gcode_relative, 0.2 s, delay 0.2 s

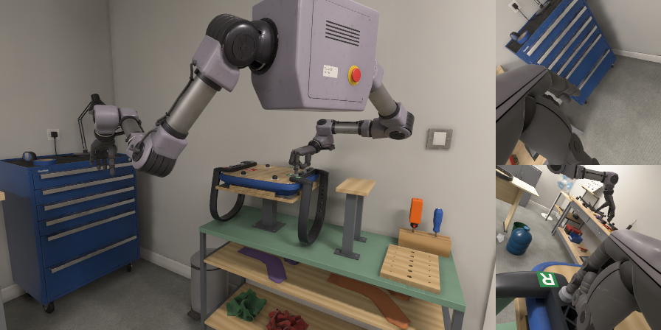R 343 -298 1033, 1 35 -94, 21 91 35, 0, tips 21 44 80, 21 50 125, 5 43 75, -11 40 66, -27 38 60. L 593 422 1065, 0 0 -100, -100 0 0, 96, tips 15 12 123, 26 -105 124, 5 -106 125, -16 -106 122, -40 -102 103. Base. Camera -519 555 1263, 81 -55 -17, -56 -83 2

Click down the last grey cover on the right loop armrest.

T1 G91 G1 X1.1 Y0.3 Z10.4
T1 M100 (index) 0.0 -2.0 -1.1
